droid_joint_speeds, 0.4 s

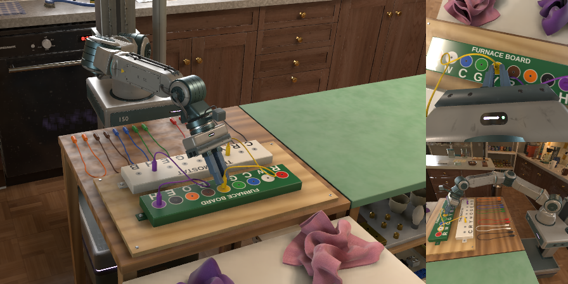R joints -145 -72 -100 65 -75 54 10, 826 -6 65, 55 20 -81, 34 -94 0, 11. Torso joints 413. Base. Camera 1795 -503 770, -79 38 -49, 41 91 5

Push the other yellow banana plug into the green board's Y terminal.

[0.02, 0.04, 0.03, 0.01, 0.02, 0.00, 0.00, 1.00, 0.000, 0.000, 0.000, 0.000]
